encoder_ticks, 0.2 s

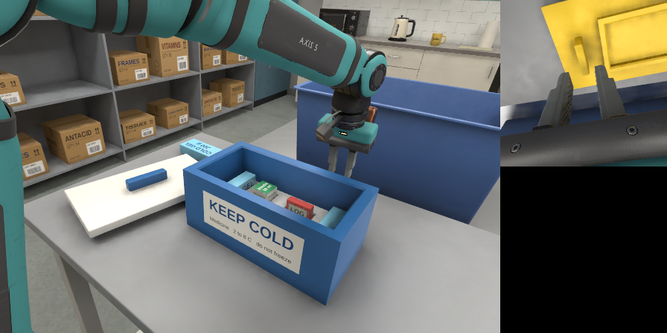R joints 10 7 101 3 64 -17, 734 -113 73, 14 2 -99, -11 99 0, 26. Camera 134 -327 399, 69 54 -48, 64 -77 4
2165,2124,3202,2078,2776,1850,26

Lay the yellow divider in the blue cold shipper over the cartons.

2165,2134,3229,2078,2740,1851,26
